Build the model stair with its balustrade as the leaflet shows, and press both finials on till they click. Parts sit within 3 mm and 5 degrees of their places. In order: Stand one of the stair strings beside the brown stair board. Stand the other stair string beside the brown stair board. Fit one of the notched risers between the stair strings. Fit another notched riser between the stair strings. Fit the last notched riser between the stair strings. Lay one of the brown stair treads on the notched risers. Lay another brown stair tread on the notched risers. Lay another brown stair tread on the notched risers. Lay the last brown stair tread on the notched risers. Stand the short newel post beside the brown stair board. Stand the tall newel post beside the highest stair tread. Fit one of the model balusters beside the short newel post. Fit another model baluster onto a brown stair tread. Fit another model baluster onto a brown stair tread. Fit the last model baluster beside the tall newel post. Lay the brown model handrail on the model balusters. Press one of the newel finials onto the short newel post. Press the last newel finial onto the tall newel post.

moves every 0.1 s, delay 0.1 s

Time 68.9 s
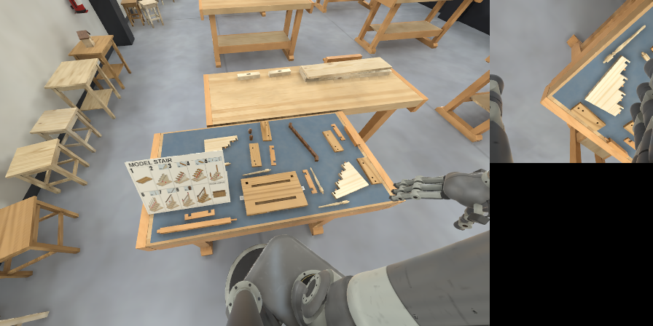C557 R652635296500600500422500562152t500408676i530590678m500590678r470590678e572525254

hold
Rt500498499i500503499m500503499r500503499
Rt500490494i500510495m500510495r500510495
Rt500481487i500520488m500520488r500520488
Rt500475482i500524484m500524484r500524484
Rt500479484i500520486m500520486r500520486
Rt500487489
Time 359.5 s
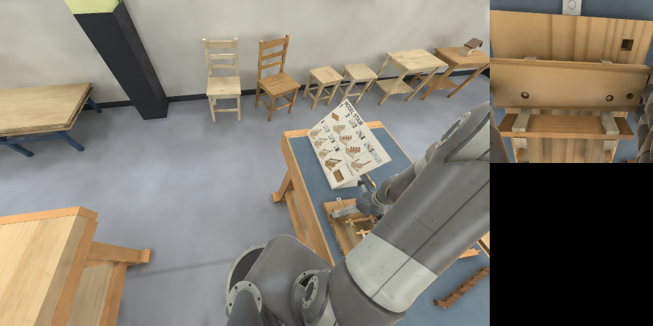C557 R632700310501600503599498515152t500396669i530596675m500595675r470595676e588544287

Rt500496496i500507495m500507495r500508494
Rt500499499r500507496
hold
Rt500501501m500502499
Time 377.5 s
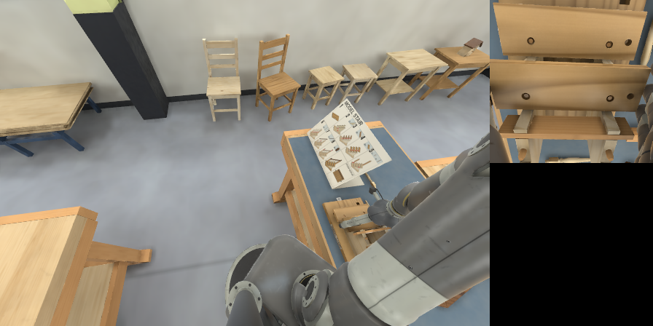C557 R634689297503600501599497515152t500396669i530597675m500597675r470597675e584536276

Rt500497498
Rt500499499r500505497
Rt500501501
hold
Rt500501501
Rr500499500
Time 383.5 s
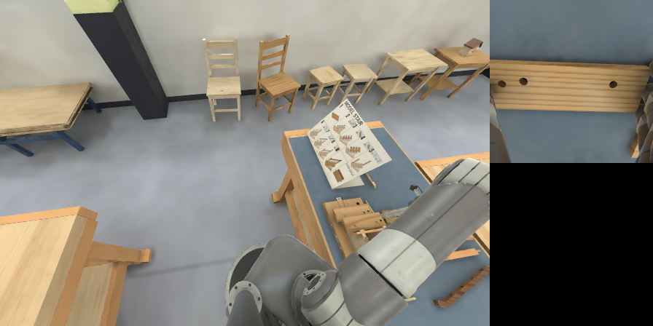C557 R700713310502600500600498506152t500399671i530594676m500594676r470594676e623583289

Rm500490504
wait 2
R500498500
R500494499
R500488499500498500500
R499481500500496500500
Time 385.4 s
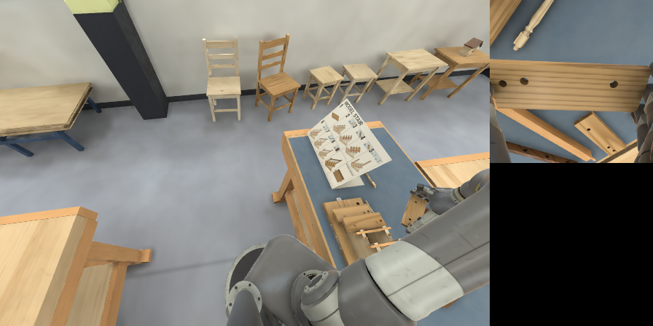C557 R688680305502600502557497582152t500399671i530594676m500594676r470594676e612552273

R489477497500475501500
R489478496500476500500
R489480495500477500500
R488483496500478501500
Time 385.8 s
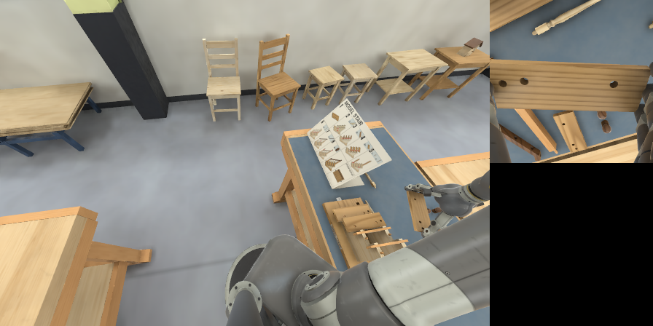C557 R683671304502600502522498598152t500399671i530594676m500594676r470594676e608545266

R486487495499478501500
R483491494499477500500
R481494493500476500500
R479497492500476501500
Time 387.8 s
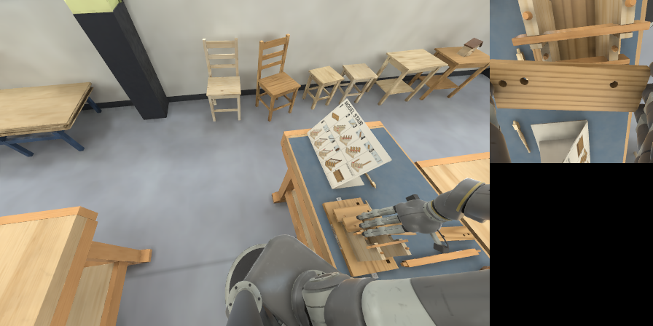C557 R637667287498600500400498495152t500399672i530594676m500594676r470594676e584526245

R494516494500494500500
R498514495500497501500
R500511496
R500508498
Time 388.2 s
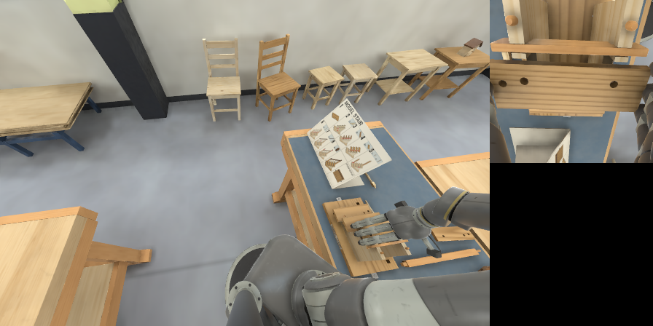C557 R635674284498600500401498486152t500399672i530594676m500594676r470594676e588528245

hold
Rt500517507i500489504
hold
hold
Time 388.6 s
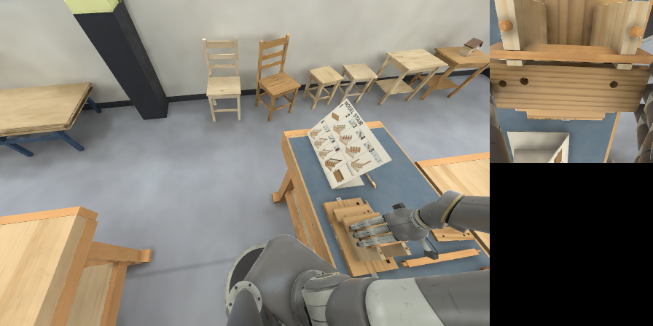C557 R635675284498600500401498486152t500399671i530594676m500594676r470594676e588528245

hold
R500499500501500499500
R501498500
R501500498501500500500
R500503497
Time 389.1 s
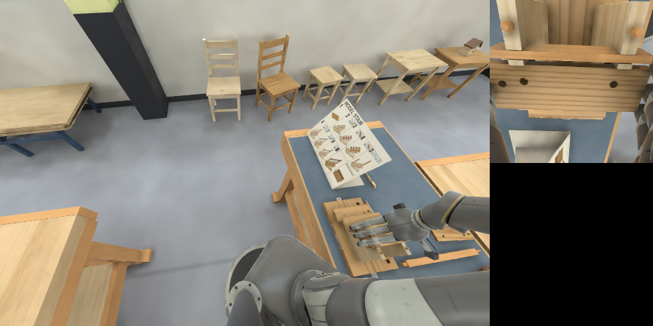C557 R635675283499600501401499486152t500399671i530594676m500594676r470594676e588528245

R500504497
R500503498
R500503499
R500504500
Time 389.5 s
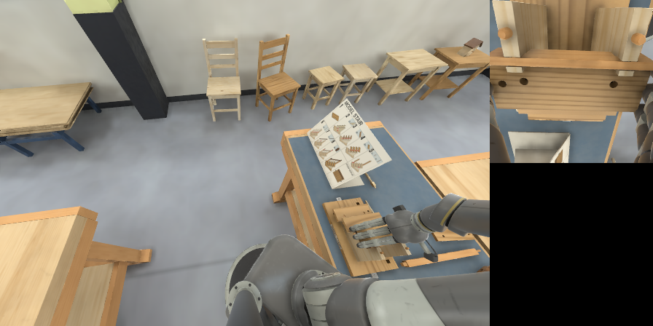C557 R635677283498600501401499486152t500399671i530594676m500594676r470594676e589529245

hold
hold
hold
R500496500
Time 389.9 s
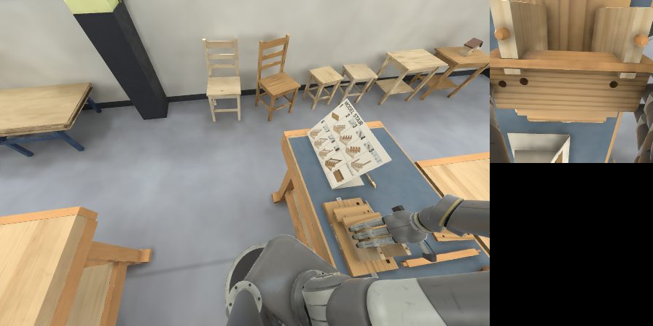C557 R635677283498600501401499486152t500399671i530594676m500594676r470594676e590529245

R500492500
R499492502
R499495503
R500498503
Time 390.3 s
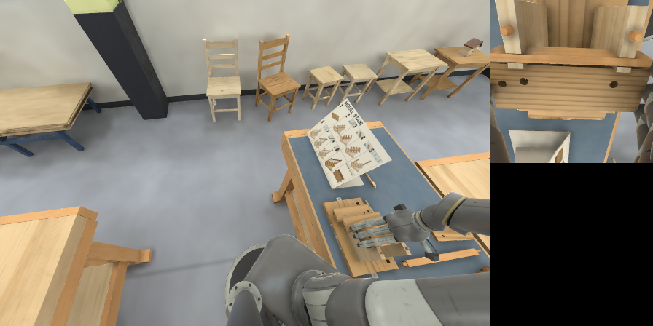C557 R635674283498600501401499486152t500399671i530594676m500594676r470594676e588528244

R500499501
Ri500489505r500491503
hold
hold
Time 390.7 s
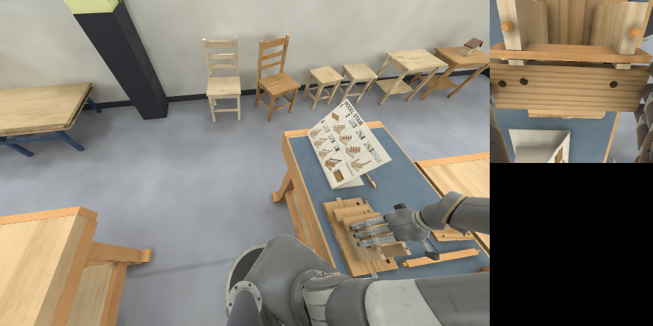C557 R635674283498600501401499486152t500399671i530594676m500594676r470594676e588528244

R500500501
R500501501500499501500
R500502499
R501503497
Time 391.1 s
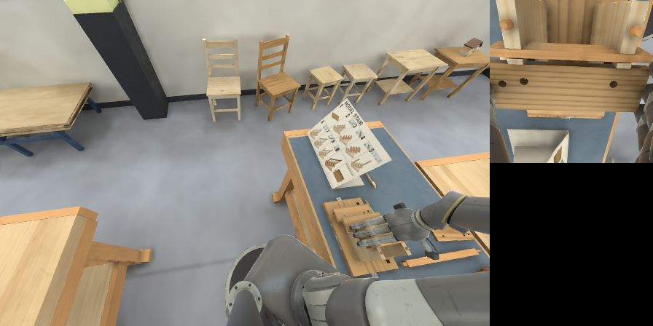C557 R635675284497600501401498485152t500399671i530594676m500594676r470594676e588528244

R501503498
R501503499
R500503500
hold
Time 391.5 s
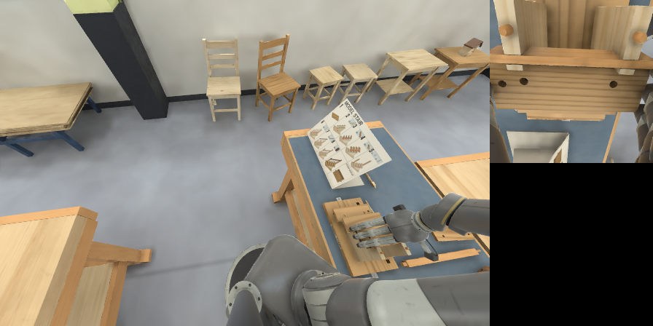C557 R635676283497600501401498485152t500399671i530594676m500594676r470594676e590529245

hold
R499500500
R499501499
hold
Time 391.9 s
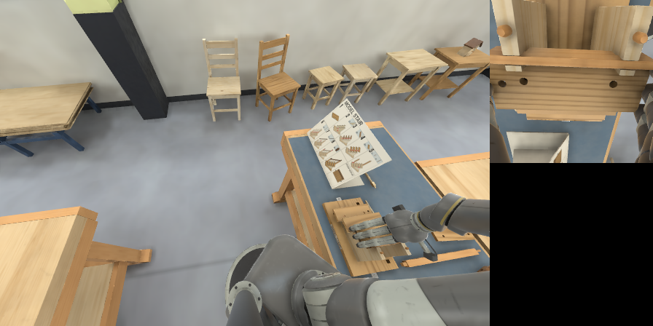C557 R635677283498600501401498485152t500399671i530594676m500594676r470594676e590529245

R501500499
R502500500
hold
R500501500
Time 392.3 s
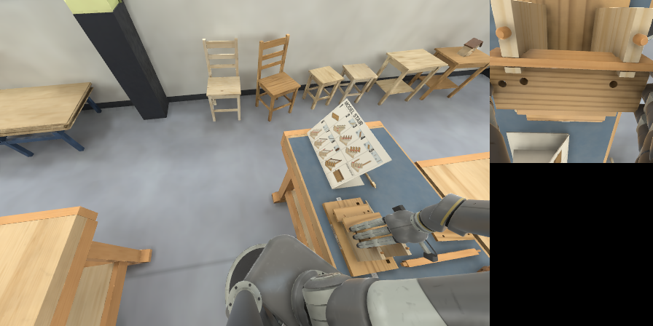C557 R635677283497600501401498485152t500399671i530594676m500594676r470594676e590529245

R499501500
hold
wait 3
R500501501
R500503501
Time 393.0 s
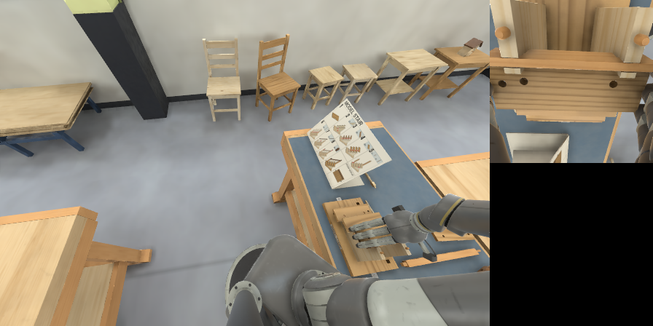C557 R635677283497600501401498485152t500399671i530594676m500594676r470594676e591529245

R500503500500500499500
R499503500
hold
hold
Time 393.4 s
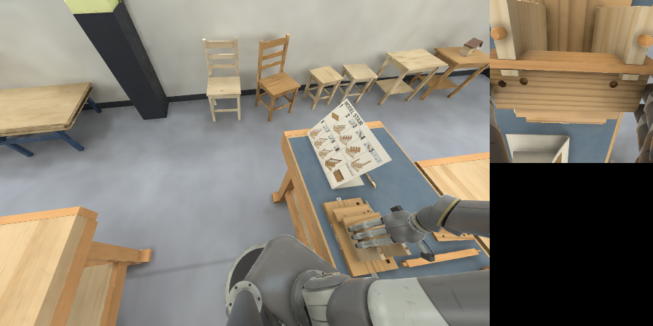C557 R635679283498600501401498486152t500399671i530594676m500594676r470594676e591529245

Rt500518508i500490504
hold
R500501500t500513506i500493503m500493503r500493503
Rt500504502i500498501m500498501r500498501
Rt500499500i500501500m500501500r500501500
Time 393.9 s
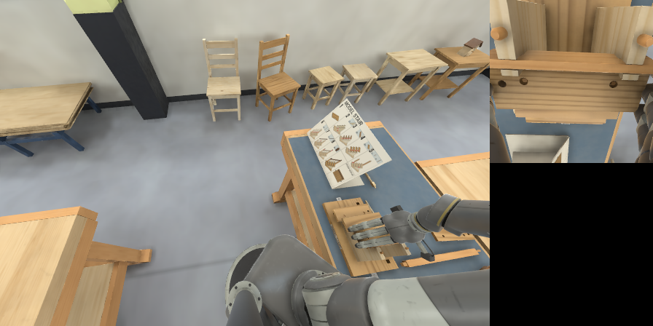C557 R635679283498600501401498485152t500399671i530594676m500594676r470594676e591530245

Rt500498499i500502499m500502499r500502499
Rt500497498i500503498m500503498r500503498
Rt500497497i500504497m500504497r500504497
Rt500495496i500507495m500507495r500506496
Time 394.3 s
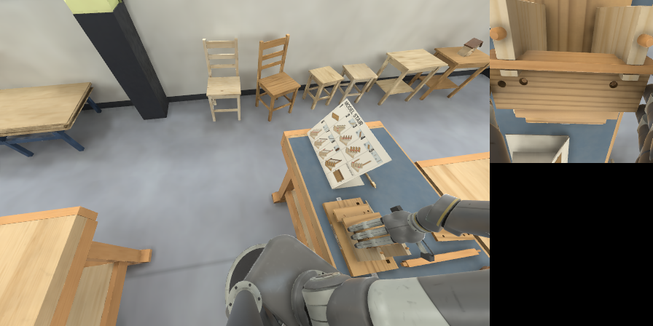C557 R635679283498600501401498485152t500396670i530597675m500597675r470597675e591530245

Rt500497498r500505496
Rt500500499
Rt500501501r500502499
hold
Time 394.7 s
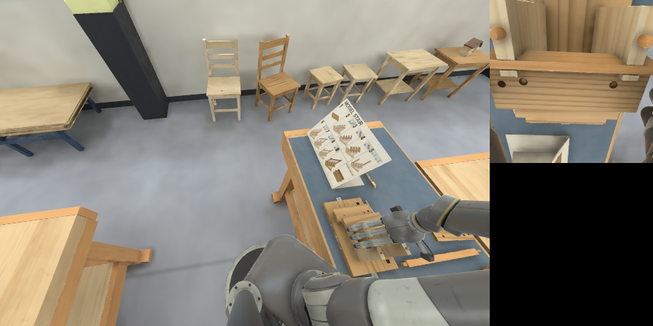C557 R635679283498600501401498485152t500394668i530603670m500603670r470603670e591529245

Rt500501501r500501500
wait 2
R500496501t500493494i500507494m500507494r500507494
R500491501500501500500t500486488i500514490m500514490r500514490
R502487501499503500500t500487489
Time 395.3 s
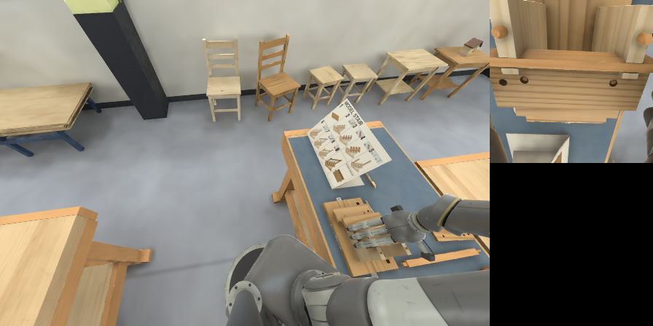C557 R635677283498600501401499486152t500390664i530609666m500609666r470609666e589529245

R506485502499505500500
R511486502498510500500
R517489501497515500500
R524494501496521501500
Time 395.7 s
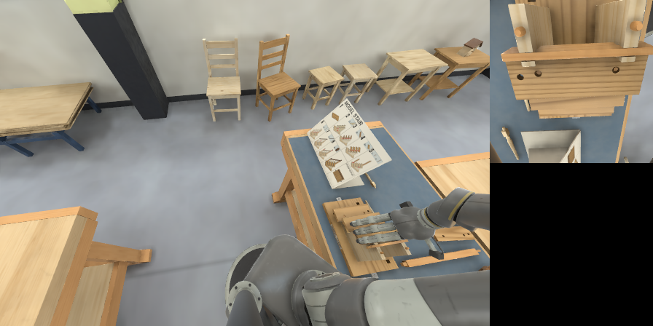C557 R640671284499600499400499501152t500382657i530616661m500616661r470616661e588528245

R530499500495527501500
R534504500494531501500
R536506500494532501500
R536506499495532502500
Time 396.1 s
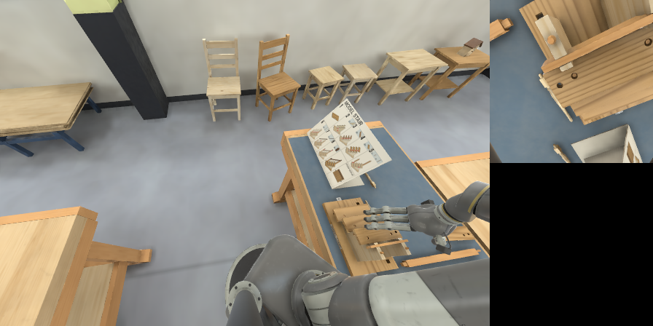C557 R654672283494599492411498546152t500382657i530616661m500616661r470616661e598534251

R536505498495532503500
R537505498495532503500
R537506499496532503500e527525515
R535506499497531504500
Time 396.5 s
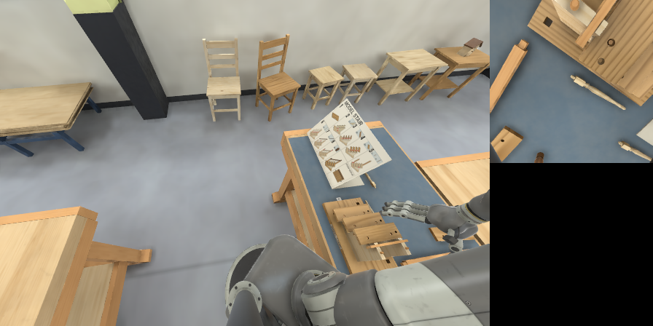C557 R670674283484598491445499584152t500381657i530616661m500616661r470616661e611544257

R533505499497529504500
R534505497498529504500
R536506497499531505500
R536506497499532505500
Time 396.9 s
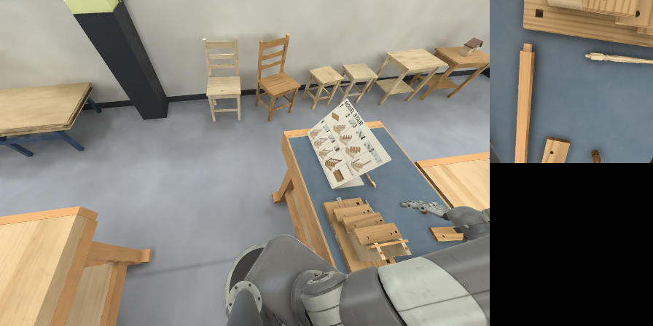C557 R685676282473596497489500599152t500381657i530616661m500616661r470616661e624558259

R536506497500532505500
R536506497501532505500
R536506496502532505500
R536506496503533505500
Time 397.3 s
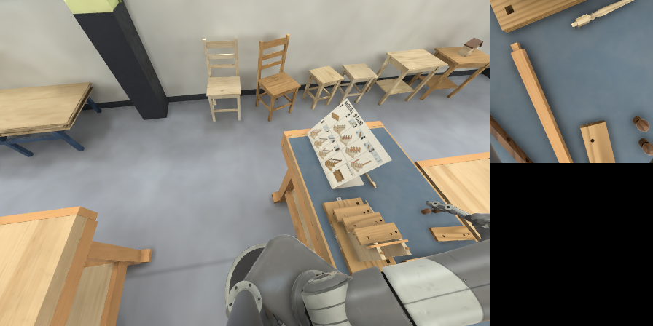C557 R701679281467594513539501592152t500381657i530616661m500616661r470616661e635574256

R535506496504533504500
R534506497504531504500
R532505497504529503500
R533505497505530502500
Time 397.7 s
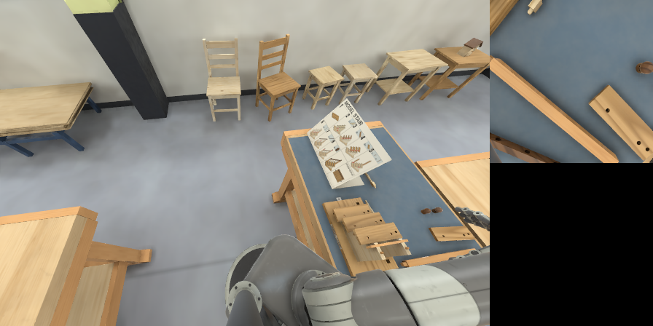C557 R716681280471590532577502563152t500381657i530616661m500616661r470616661e642588250

R534505497506532502500
R534506496506533501500
R535506496506533501500
R535505497506533500500
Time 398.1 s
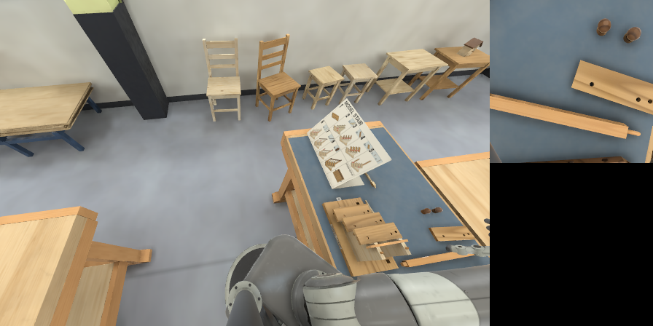C557 R731684280488586549598503519152t500381657i530616661m500616661r470616661e645595244

R535506497506533499500
R533506498506533498500
R531506498505531497500
R526507498504526497500
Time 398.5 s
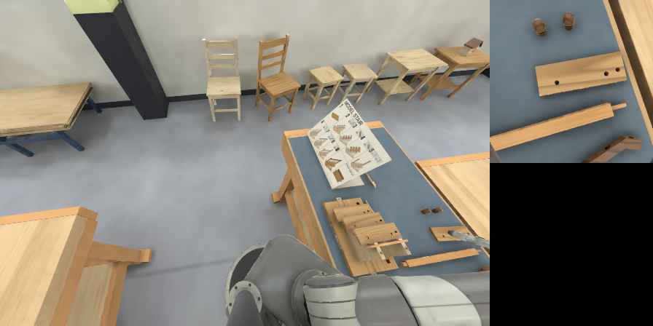C557 R746686279514582556596504471152t500381657i530616661m500616661r470616661e645593242

R520509499503520497500
R514510499502514498500
R509510500501509498500
R504508500501505498500
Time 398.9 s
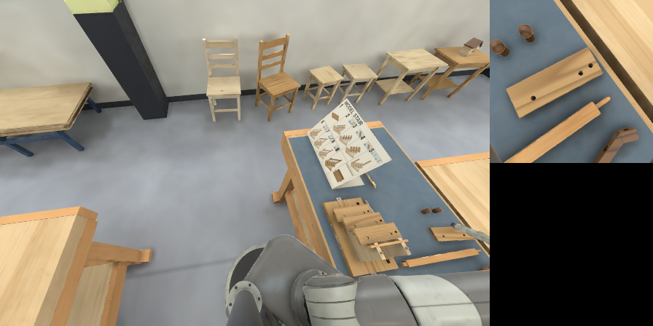C557 R754691278528579554587504450152t500381657i530616661m500616661r470616661e645593242

R501505500
hold
hold
R500500501
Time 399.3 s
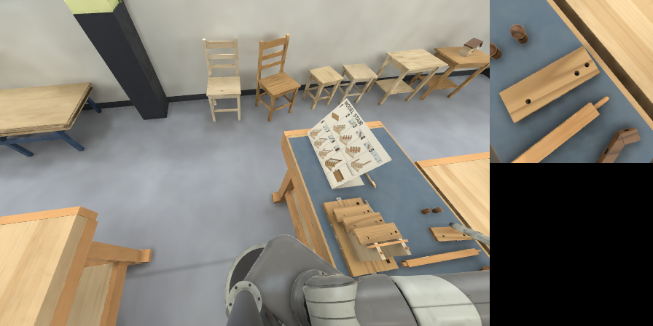C557 R754692278529579554586503449152t500381657i530616661m500616661r470616661e645593242

hold
hold
hold
R499501507
R498503516
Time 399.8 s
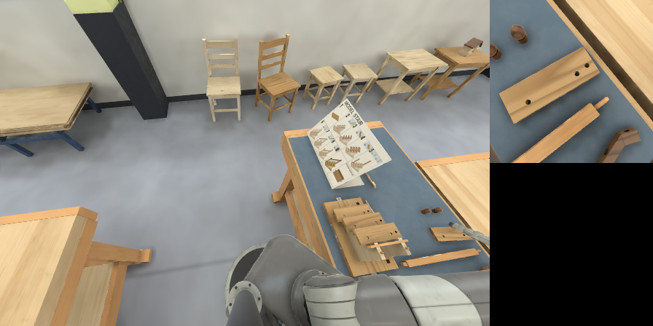C557 R754692280530579554586503449152t500381657i530616661m500616661r470616661e645593243

R497507528
R496509535
R496509538499500500500
R496509538
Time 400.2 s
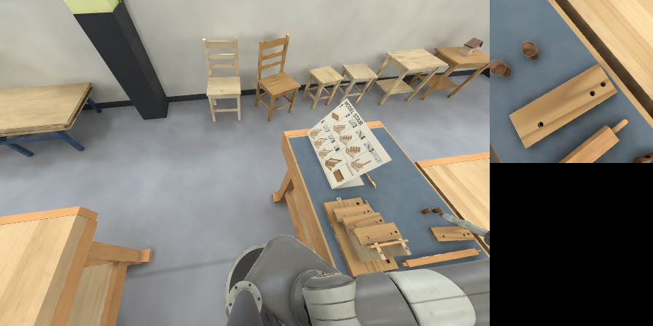C557 R752696294529579554586503449152t500381657i530616661m500616661r470616661e645596250

R495509538
R496509537
R497510531
R497513523
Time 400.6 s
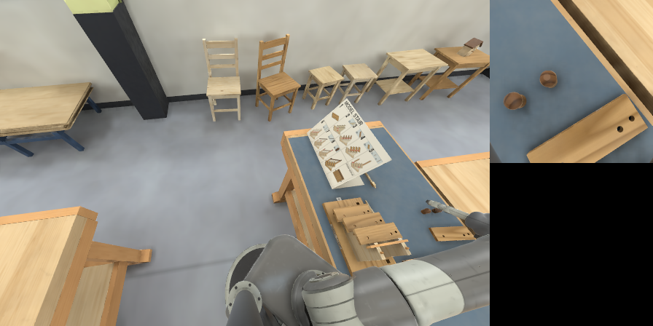C557 R751700309529579553586503449152t500381657i530616661m500616661r470616661e644600258

R499514512
R500516503
R500515500
R497512499
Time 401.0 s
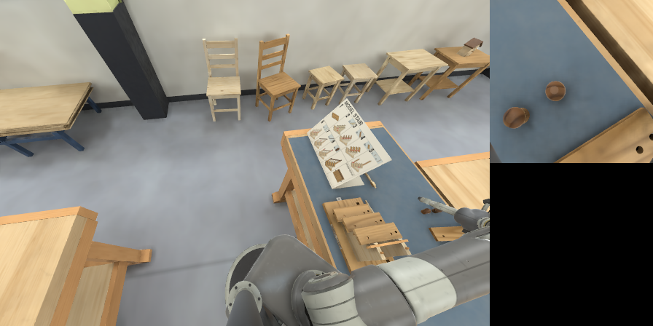C557 R750707313529579554586503449152t500381657i530616661m500616661r470616661e644606260

R491507498e499493502
R484505497500500500500
R478504497r500501500
R475503497
